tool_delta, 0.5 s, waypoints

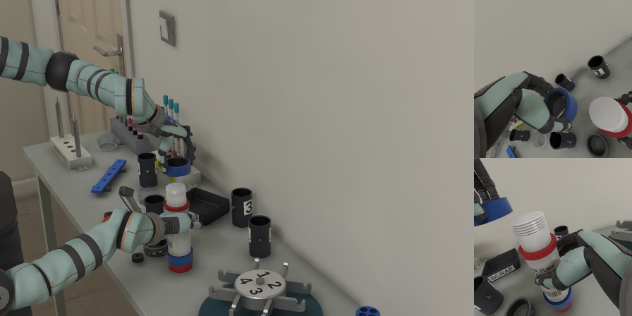R -143 776 1400, -7 50 86, 100 0 8, 41, tips 13 13 104, 20 67 106, 3 67 105. L -144 672 1469, 0 100 0, -74 0 -68, 51, tips 13 -9 104, 18 -72 105, 3 -72 105. Base. Camera 1712, -1 41 91, 100 2 0

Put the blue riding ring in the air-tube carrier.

R497500501500500500485t501542483i498473492m500485496 L547540494500499488486t504457485i499531493m501517497 B500500500
